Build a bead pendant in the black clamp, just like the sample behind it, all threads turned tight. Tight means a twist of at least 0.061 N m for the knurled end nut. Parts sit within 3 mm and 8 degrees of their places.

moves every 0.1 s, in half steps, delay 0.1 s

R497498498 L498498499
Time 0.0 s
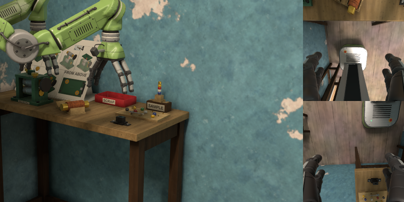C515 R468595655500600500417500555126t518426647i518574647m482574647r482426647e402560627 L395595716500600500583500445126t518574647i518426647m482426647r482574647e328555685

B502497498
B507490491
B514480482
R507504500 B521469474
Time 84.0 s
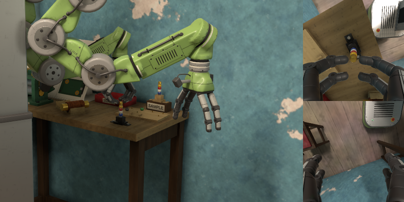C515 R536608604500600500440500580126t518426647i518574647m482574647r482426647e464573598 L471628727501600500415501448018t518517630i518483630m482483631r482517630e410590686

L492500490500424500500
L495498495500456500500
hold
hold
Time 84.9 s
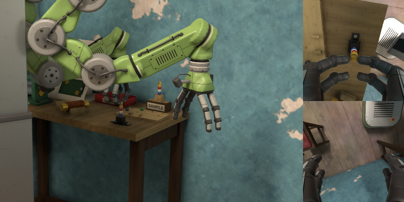C515 R536608604500600500440500580126t518426647i518574647m482574647r482426647e464573598 L469628725500600501456501410013t518514630i518485631m482485631r482515631e409592685

Lt500502500i500501500m500505500r500495500
Li500499500m500505500r500495500
Lm500505500r500495500
Lm500505500r500495500
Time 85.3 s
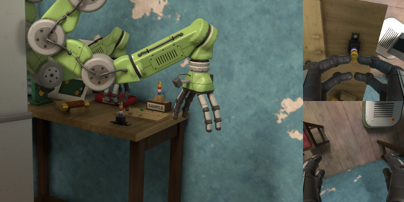C515 R536608604500600500440500580126t518426647i518574647m482574647r482426647e464573598 L469628725500600501456501410011t518514631i518487631m482491631r482508631e409592685

Lt500497499i500504498m500502498r500498498
Lt500494498i500508496m500505496r500495496
Lt500495500i500505500m500503499r500497499
Lt500499500i500501500
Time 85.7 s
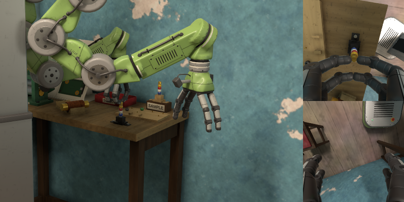C515 R536608604500600500440500580126t518426647i518574647m482574647r482426647e464573598 L469628725500600501456501410008t518512630i518489630m482494630r482506630e409592685

Lt500497499i500504498m500505498r500495498
Lt500497498i500505497
L498500500500502500500t500496498i500506497m500507496r500494497
L500500500500514500500r500494497
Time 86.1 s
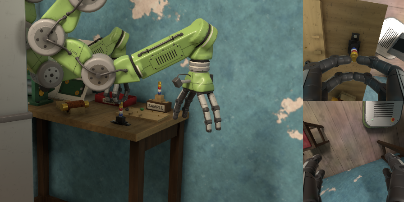C515 R536608604500600500440500580126t518426647i518574647m482574647r482426647e464573598 L469628725500600501456501410008t518512630i518489630m482494631r482506630e409592685

L502500502500532500500
L503500507500554500500t500495498i500507497m500507496r500493496
L504500509500574500500t500495497i500508496m500508495r500492495
L510500508500596500500
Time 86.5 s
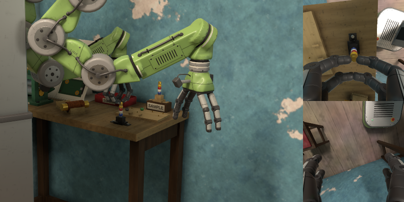C515 R536608604500600500440500580126t518426647i518574647m482574647r482426647e464573598 L470628726500600500437501422007t518512631i518488630m482494631r482506630e409591685

L513500507500612500500t500494497i500509495m500509495r500491495
L515500505500618500500
L516500501500620498500
L517500496500620498500
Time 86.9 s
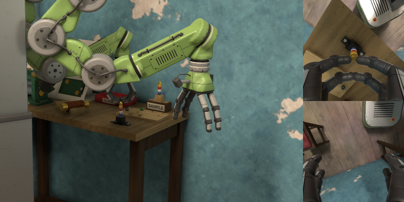C515 R536608604500600500440500580126t518426647i518574647m482574647r482426647e464573598 L473628728500600500400500499007t518512631i518488630m482494631r482506630e411588686

L514500491500620500500
L513500488500620500500
L511500488500618498500
L508500483500618498500
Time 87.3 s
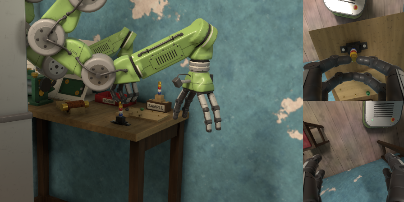C515 R536608604500600500440500580126t518426647i518574647m482574647r482426647e464573598 L476628726500600499436501577007t518512631i518488630m482494631r482506630e413585687

L504500482500620500500
L500500482500620500500
L496500481500618498500
L492500482500620498500
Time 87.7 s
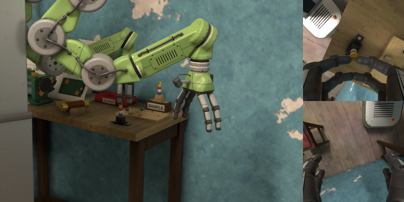C515 R536608604500600500440500580126t518426647i518574647m482574647r482426647e464573598 L478628723500600499508501600007t518512631i518488631m482494631r482506630e413581686

L487500485500620500500
L485500486500620500500
L482500488498618500500
L481500494500618500500
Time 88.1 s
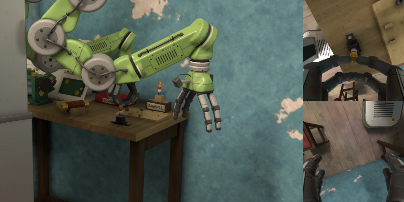C515 R536608604500600500440500580126t518426647i518574647m482574647r482426647e464573598 L475628719499600499588501548007t518512631i518488631m482494631r482506630e409578683

L480500498500618500500
L479500502500620500500
L480500506498620500500
L482500508498620500500
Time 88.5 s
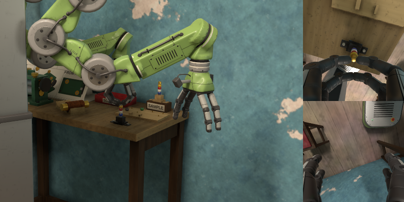C515 R536608604500600500440500580126t518426647i518574647m482574647r482426647e464573598 L471628719499600500593501463007t518512631i518488631m482494631r482506630e406575681

L485500511500616498500
L489500512500600498500e494500499
L492500510500576500500e500508502
L496500507500544500500e502506502
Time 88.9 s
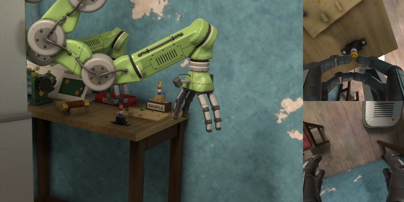C515 R536608604500600500440500580126t518426647i518574647m482574647r482426647e464573598 L469628721500600500546500411007t518512631i518488631m482494631r482506630e404572681

L498500502
hold
hold
L498500500500498500500t500496497i500507496m500507496r500493496
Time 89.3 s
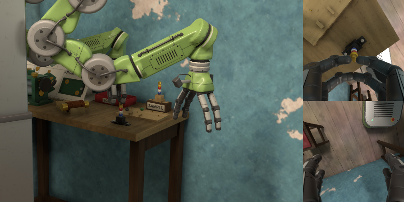C515 R536608604500600500440500580126t518426647i518574647m482574647r482426647e464573598 L469628722500600500528500404007t518512631i518488631m482494631r482506630e404573681

L498500498500494500500t500499499i500502499m500503499r500497499
L498500498500484500500t500501500i500499500m500499500r500501500
L501500494500468500500t500501500
L504500491500442500500t500502500i500498500m500498499r500502499
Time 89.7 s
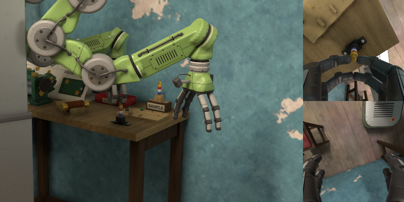C515 R536608604500600500440500580126t518426647i518574647m482574647r482426647e464573598 L469628722500600500536500407009t518513631i518488631m482493631r482507631e404573681

L506500489500416500500t500503500i500497500m500498499r500502499
L508500490500398500500t500506500i500494500m500493500r500507500
L510500490500388500500m500491500r500509500
L514498493500384500500t500501500i500498500
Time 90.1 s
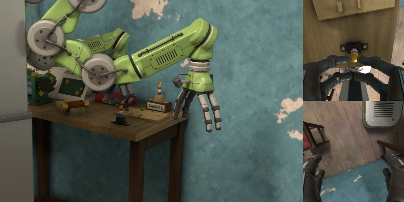C515 R536608604500600500440500580126t518426647i518574647m482574647r482426647e464573598 L471629719500600500585500447018t518517631i518483631m482489630r482511630e405576681

L517498496500382500500
L516498499500382500500
L515500505502382500500
L515500507502382500500
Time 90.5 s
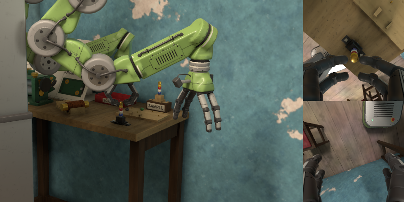C515 R536608604500600500440500580126t518426647i518574647m482574647r482426647e464573598 L474629719499600500598501520019t518517631i518482631m482483630r482517630e408580683

L512498511500382498500
L509498514500382498500
L505498515500382500500
L502498517500382500500
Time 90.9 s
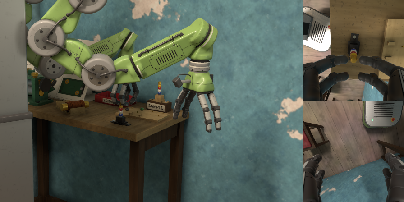C515 R536608604500600500440500580126t518426647i518574647m482574647r482426647e464573598 L477629722500600500538500592019t518517631i518482631m482483630r482517630e412584685

L498500518500382500500
L494500517500382500500
L490500516500382500500
L487498514500382498500
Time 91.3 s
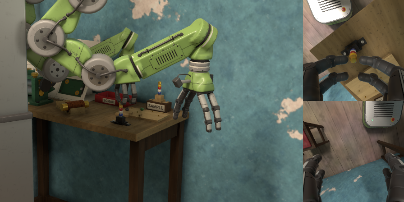C515 R536608604500600500440500580126t518426647i518574647m482574647r482426647e464573598 L477629725500600500463500593019t518517631i518482631m482483630r482517630e414587687

L485498511502382498500
L482500508500382500500e492502498
L481500504500382500500e493496496
L480500500500382500500e489498494
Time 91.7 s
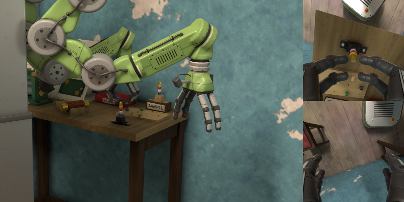C515 R536608604500600500440500580126t518426647i518574647m482574647r482426647e464573598 L474628728500600500402500521019t518517631i518482631m482483630r482517630e413590687

L480500496500384500500e489500494
L481498494500382500500e488498491
L484498490500384500500e488500491
L488498489500400500500e492504492
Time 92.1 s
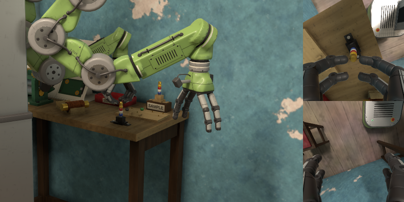C515 R536608604500600500440500580126t518426647i518574647m482574647r482426647e464573598 L470628727500600500421500439019t518517631i518482631m482483630r482517630e410590686

L492500490500424500500e495506495
L495500493500458500500e497504497
L497500497500486500500
hold
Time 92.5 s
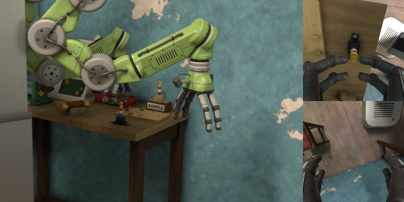C515 R536608604500600500440500580126t518426647i518574647m482574647r482426647e464573598 L469629725500600500455500411019t518517631i518482631m482483630r482517630e409591685

hold
Lt500496500i500503500m500503500r500498500
Lt500494500i500505500m500505500r500496500
Li500505500r500496500
Lt500496500i500505500m500505500r500496500
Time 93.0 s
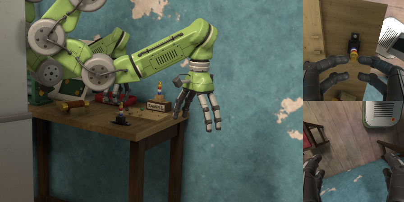C515 R536608604500600500440500580126t518426647i518574647m482574647r482426647e464573598 L469629725500600500456500410015t518515631i518484631m482484630r482516630e409591684

Lt500502500i500500499m500505500r500495500
Li500500499m500505500
Lm500505500r500495500
Lm500505500r500495500
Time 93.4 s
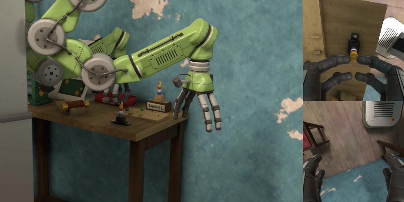C515 R536608604500600500440500580126t518426647i518574647m482574647r482426647e464573598 L469628725500600500456500410011t518513631i518486631m482490631r482511630e409590684

Lr500495500
Lt500497499i500502500m500502499r500499499
Lt500495498i500506498m500505496r500496497
Lt500494500i500504500m500502499r500497499
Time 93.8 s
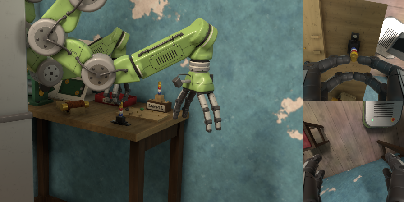C515 R536608604500600500440500580126t518426647i518574647m482574647r482426647e464573598 L469629725500600500456500410011t518514631i518487630m482494631r482507631e409591684

Lt500499500i500502500m500503499r500497499
Lt500497498i500505497m500506497r500494497
L498500500500502500500
L500500502500514500500t500496498i500506497m500507497r500493497
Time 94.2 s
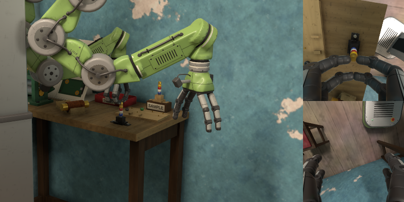C515 R536608604500600500440500580126t518426647i518574647m482574647r482426647e464573598 L469628725500600500456500410008t518512631i518487631m482494631r482507631e409590684

L501500504500530500500
L503500507500554500500
L507500508500576500500
L510500508502596500500
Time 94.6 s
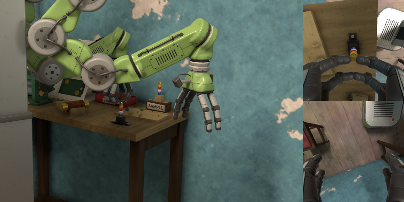C515 R536608604500600500440500580126t518426647i518574647m482574647r482426647e464573598 L470628726500600500431500427008t518511630i518488630m482495631r482506631e409590685

L513500507500610500500
L515500505500618500500
L516500501500620500500
L517500496500618498500
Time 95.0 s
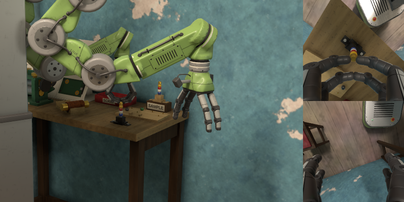C515 R536608604500600500440500580126t518426647i518574647m482574647r482426647e464573598 L473628728500600500400500500008t518511630i518488630m482495631r482506631e411587686

L516500491500618498500i500507496m500508495r500492495
L515500489502620500500
L511500486502620500500t500495498i500509496m500509495r500491495
L508500483500618500500
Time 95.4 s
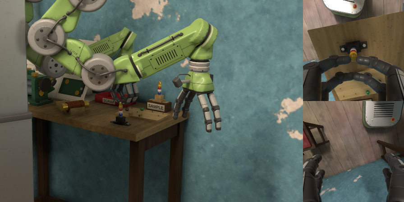C515 R536608604500600500440500580126t518426647i518574647m482574647r482426647e464573598 L477629726500600501436499577008t518511630i518488630m482495631r482506631e413583686

L504500482500620500500
L498500481500620500500
L494500480500620500500
L492500482500618500500
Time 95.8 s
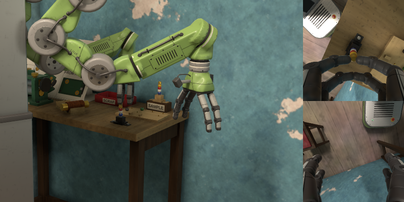C515 R536608604500600500440500580126t518426647i518574647m482574647r482426647e464573598 L478628722500600500519500598008t518511630i518488631m482495631r482506631e412580685

L489500483500618500500
L485500486500620500500
L482500490498620500500
L479502493500620500500
